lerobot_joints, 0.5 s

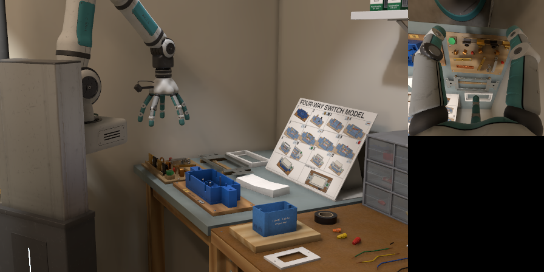R joints 9 3 131 0 46 -14, 432 -58 197, 0 0 -100, 100 9 0, 158, tips 0 -90 147, 85 -28 147, 53 73 147, -53 73 147, -85 -28 147. Torso joints 792. Base. Camera -1103 -1153 521, 84 51 -20, 52 -86 -1
{"j1.pos": 9.0, "j2.pos": 2.6, "j3.pos": 131.0, "j4.pos": -0.1, "j5.pos": 46.1, "j6.pos": -13.8, "grip.pos": 100, "thumb_x.pos": 0.0, "thumb_y.pos": -89.8, "thumb_z.pos": 146.7, "index_x.pos": 85.5, "index_y.pos": -27.9, "index_z.pos": 146.7, "middle_x.pos": 52.8, "middle_y.pos": 72.8, "middle_z.pos": 146.7, "ring_x.pos": -52.8, "ring_y.pos": 72.8, "ring_z.pos": 146.7, "little_x.pos": -85.5, "little_y.pos": -27.9, "little_z.pos": 146.7, "t1.pos": 791.7, "forward.pos": 0.0, "left.pos": 0.0, "turn_left.pos": 0.0}

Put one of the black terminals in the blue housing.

{"j1.pos": 9.0, "j2.pos": 1.9, "j3.pos": 130.7, "j4.pos": -0.1, "j5.pos": 47.1, "j6.pos": -13.9, "grip.pos": 100, "thumb_x.pos": 0.0, "thumb_y.pos": -89.8, "thumb_z.pos": 146.7, "index_x.pos": 85.5, "index_y.pos": -27.9, "index_z.pos": 146.7, "middle_x.pos": 52.8, "middle_y.pos": 72.7, "middle_z.pos": 146.7, "ring_x.pos": -52.8, "ring_y.pos": 72.7, "ring_z.pos": 146.7, "little_x.pos": -85.5, "little_y.pos": -27.9, "little_z.pos": 146.7, "t1.pos": 777.5, "forward.pos": -0.1, "left.pos": -0.2, "turn_left.pos": 0.0}
